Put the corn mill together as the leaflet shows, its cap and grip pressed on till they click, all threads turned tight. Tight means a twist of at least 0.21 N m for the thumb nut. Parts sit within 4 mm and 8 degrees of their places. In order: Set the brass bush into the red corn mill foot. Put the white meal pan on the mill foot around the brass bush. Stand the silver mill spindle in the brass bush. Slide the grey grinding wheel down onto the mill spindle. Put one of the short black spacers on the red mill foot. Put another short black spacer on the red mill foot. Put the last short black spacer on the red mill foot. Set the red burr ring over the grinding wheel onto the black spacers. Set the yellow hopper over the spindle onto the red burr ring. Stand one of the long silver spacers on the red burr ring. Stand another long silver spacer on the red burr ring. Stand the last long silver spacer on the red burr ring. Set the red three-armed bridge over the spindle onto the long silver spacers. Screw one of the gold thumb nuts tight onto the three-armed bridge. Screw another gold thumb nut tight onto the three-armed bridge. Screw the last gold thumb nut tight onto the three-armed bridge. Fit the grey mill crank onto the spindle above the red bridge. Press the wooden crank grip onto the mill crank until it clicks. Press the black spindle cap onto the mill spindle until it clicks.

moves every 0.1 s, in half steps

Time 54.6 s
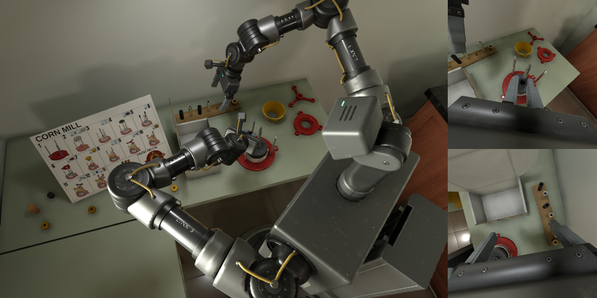C560 R503727438467594491473500596110e584638453 L533726398537564567587500452017e453670322

hold
hold
L500500500
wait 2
L502510500
L500520500
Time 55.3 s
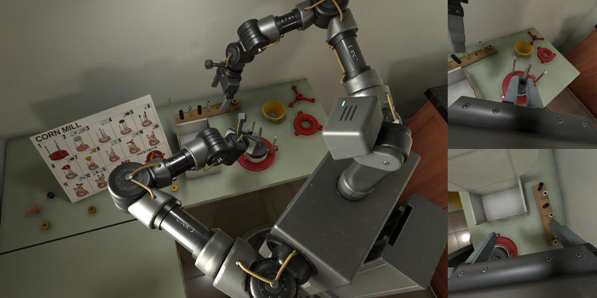C560 R503727438467594491473500596110e584638453 L534727398537564567588500452017e453671322

L500526500
L498526500
L500536500
L500546500
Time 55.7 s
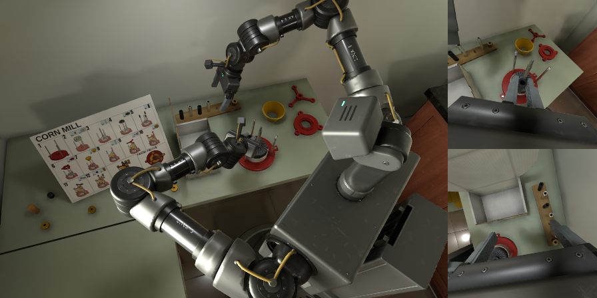C560 R503727438467594491473500596110e584638453 L534733398537564567587500452017e453676321

L500550500
L500550500
L500550500
L500550500e501542492
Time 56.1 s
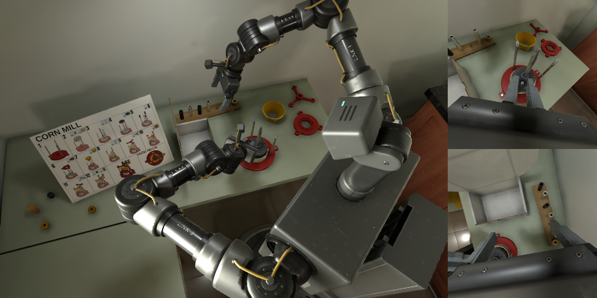C560 R503727438467594491473500596110e584638453 L534743399537564567587500451017e453686320

L500550498
L500548500
L500550500
L500554500
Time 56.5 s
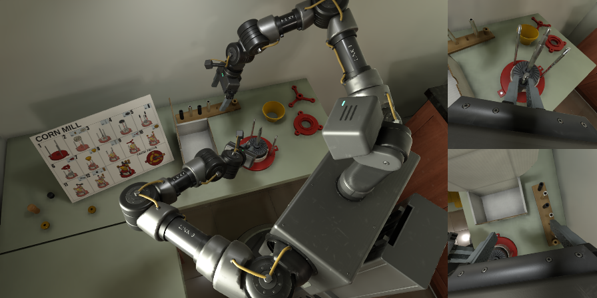C560 R503727438467594491473500596110e584638453 L534753399537564567587500452017e454694319

L500562498
L500566500
L500566498
L500558500
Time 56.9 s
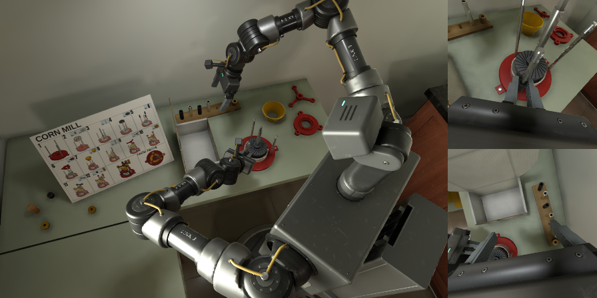C560 R503727438467594491473500596110e584638453 L534764399537564567587500452017e456705316

L500536500
L502516500
hold
hold
